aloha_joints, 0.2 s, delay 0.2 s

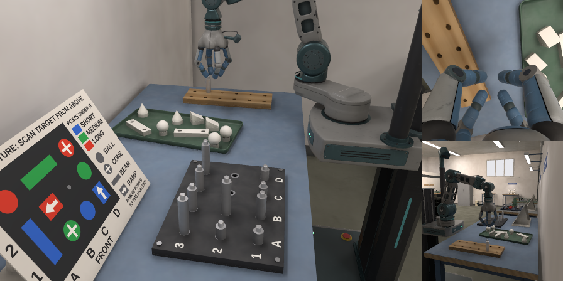R joints 44 -42 9 104 -2 68 -27, 533 -120 155, 0 1 -100, 89 45 0, 34, tips 0 -26 157, 26 0 157, 0 26 157, -26 0 157. Torso joints 577. Base. Camera 296 1174 571, 16 -87 -47, -98 -18 0
[0.760, -0.728, 0.150, 1.810, -0.028, 1.185, -0.477, 0.21, 0.000, -0.026, 0.157, 0.026, 0.000, 0.157, 0.000, 0.026, 0.157, -0.026, 0.000, 0.157, 0.577, 0.000, 0.000, 0.000]

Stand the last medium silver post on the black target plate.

[0.811, -0.534, 0.365, 1.554, -0.015, 1.220, -0.591, 0.21, 0.000, -0.027, 0.157, 0.026, 0.000, 0.157, 0.000, 0.026, 0.157, -0.027, 0.000, 0.157, 0.577, 0.000, 0.000, 0.000]
